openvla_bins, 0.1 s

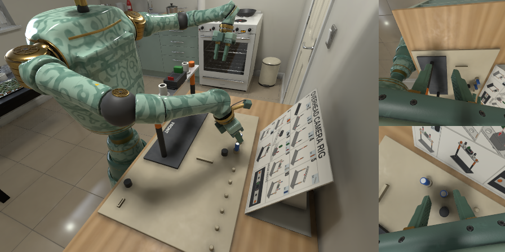R 182 38 751, 46 56 69, 38 58 -73, 44. L 157 -353 993, -16 90 41, 78 37 -51, 40. Base. Camera 632, -5 -76 -64

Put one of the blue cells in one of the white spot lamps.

129 131 130 128 128 127 103 128 128 128 128 128 128 93 128 128 128
